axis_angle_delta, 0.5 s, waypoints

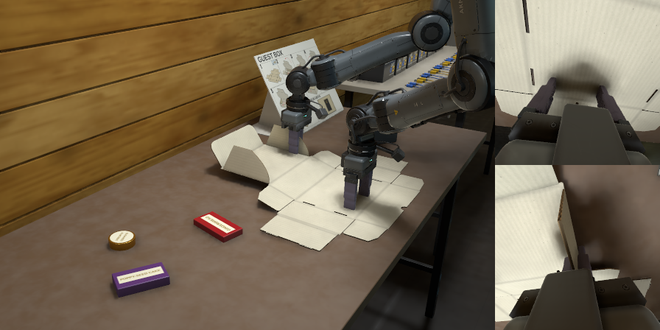R 462 -62 42, 2 0 -100, -4 -100 0, 6. L 204 93 16, 0 0 -100, -4 -100 0, 80. Base. Camera -185 1243 611, 49 -78 -39, -85 -53 1

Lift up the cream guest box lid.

right position: -4.5 0.1 5.0; rotation: -0.07 -1.00 -0.03 1.7; gripper: 0.0
left position: 0.1 -0.1 -0.8; rotation: -0.73 -0.37 -0.58 0.2
